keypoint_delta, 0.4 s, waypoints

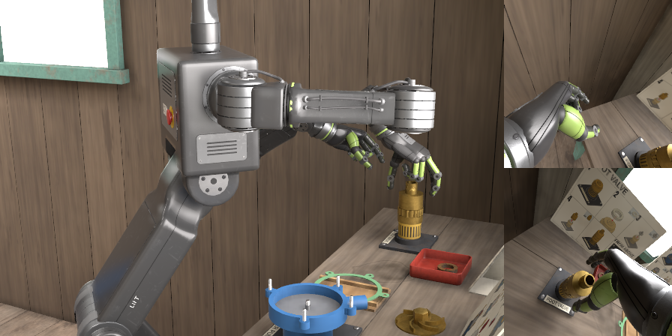R 363 500 1601, 1 100 2, 89 0 -45, 85, tips 15 -3 125, 23 97 126, 7 97 126, -10 40 66, -22 39 59. L 309 491 1798, 58 69 -42, -60 2 -80, 32, tips 15 -14 124, 15 -80 125, 6 -44 74, -10 -40 66, -22 -39 60. Base. Camera 641, -1 27 96, 100 2 0

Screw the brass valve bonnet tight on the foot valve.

R503465461499482554489508541t500498499i501500500m500500500r500500500l500500500 L500500500497500497503500504t500500500i500499500m500500500r500500499l500500500 B500500500
